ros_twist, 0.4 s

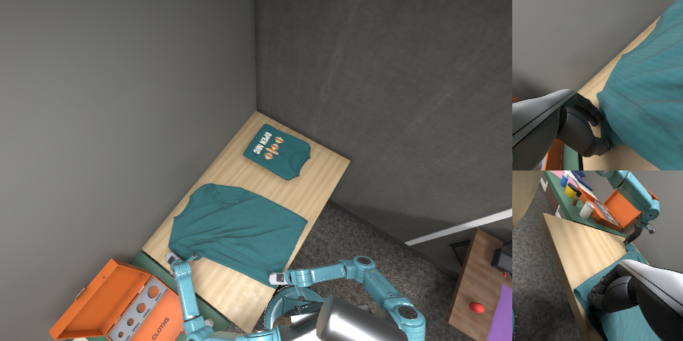R 269 141 21, 0 0 -100, 21 98 0, 0, tips 14 47 123, 22 50 125, 4 46 125. L 434 622 19, 0 0 -100, -61 -79 0, 34, tips 15 -22 125, 21 -72 126, 4 -71 125. Base. Camera 246 220 1385, 42 -4 -91, -14 -99 -2

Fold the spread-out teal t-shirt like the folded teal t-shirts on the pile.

right_twist: {linear: {x: 0.000, y: 0.000, z: 0.000}, angular: {x: 0.00, y: 0.00, z: 0.00}}
right_gripper: {position: 0.000}
right_thumb: {thumb_x: 0.000, thumb_y: 0.000, thumb_z: 0.000}
right_index: {index_x: 0.000, index_y: 0.000, index_z: 0.000}
right_middle: {middle_x: 0.000, middle_y: 0.000, middle_z: 0.000}
left_twist: {linear: {x: 0.001, y: 0.000, z: -0.008}, angular: {x: 0.00, y: 0.00, z: 0.00}}
left_gripper: {position: 0.027}
left_thumb: {thumb_x: 0.000, thumb_y: -0.015, thumb_z: 0.000}
left_index: {index_x: 0.000, index_y: 0.014, index_z: 0.000}
left_middle: {middle_x: 0.000, middle_y: 0.013, middle_z: 0.001}
cmd_vel: {linear: {x: 0.000, y: 0.000}, angular: {z: 0.000}}
